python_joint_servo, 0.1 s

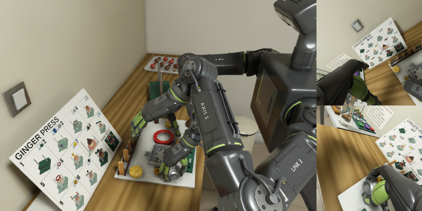R joints 87 4 -114 106 40 -66 95, 396 107 28, -1 0 -100, 90 44 0, 36, tips 16 20 124, 24 71 125, 6 72 126, -10 40 60, -21 39 55. L joints 90 51 -59 121 71 -102 62, 449 197 307, 0 0 -100, -100 0 0, 96, tips 15 12 123, 21 -106 124, 4 -106 125, -13 -107 122, -28 -104 102. Torso joints 441. Base. Camera 385 726 736, 9 -84 -54, -99 -11 -1
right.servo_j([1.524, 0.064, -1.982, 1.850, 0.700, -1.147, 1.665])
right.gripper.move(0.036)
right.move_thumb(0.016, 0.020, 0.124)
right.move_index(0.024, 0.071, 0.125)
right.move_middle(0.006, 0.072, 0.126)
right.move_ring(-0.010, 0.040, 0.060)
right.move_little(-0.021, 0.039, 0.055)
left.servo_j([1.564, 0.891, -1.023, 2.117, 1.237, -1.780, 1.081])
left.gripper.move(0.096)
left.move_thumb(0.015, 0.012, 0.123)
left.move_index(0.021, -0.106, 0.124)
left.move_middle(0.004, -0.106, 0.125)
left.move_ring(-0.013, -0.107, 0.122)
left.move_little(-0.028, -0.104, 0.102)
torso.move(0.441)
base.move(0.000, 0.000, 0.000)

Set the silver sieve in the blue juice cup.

right.gripper.move(0.022)
right.move_thumb(0.016, 0.029, 0.123)
right.move_index(0.023, 0.067, 0.125)
right.move_middle(0.006, 0.067, 0.124)
right.move_ring(-0.010, 0.041, 0.057)
right.move_little(-0.021, 0.040, 0.053)
